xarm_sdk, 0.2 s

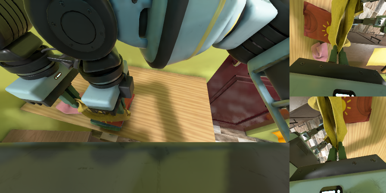R 306 69 239, -2 -1 -100, 99 -15 -2, 7. L 324 201 240, -3 1 -100, -99 15 3, 7. Base. Head 0 56. Camera 178 0 485, 56 0 -83, 0 -100 0
right.set_servo_cartesian([306.3, 68.8, 238.9, -178.9, 0.5, 81.5])
right.set_gripper_position(55)
left.set_servo_cartesian([323.9, 201.5, 239.8, 178.4, 0.2, -98.5])
left.set_gripper_position(54)
base.move(0.0, 0.0, 0.0)
head.move(0.0, 55.9)

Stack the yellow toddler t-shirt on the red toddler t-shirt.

right.set_servo_cartesian([303.4, 88.8, 237.9, -178.4, 0.6, 80.0])
right.set_gripper_position(51)
left.set_servo_cartesian([325.0, 220.5, 238.8, 177.9, 0.2, -100.0])
left.set_gripper_position(49)
base.move(0.0, -0.1, 0.0)
head.move(0.0, 55.8)
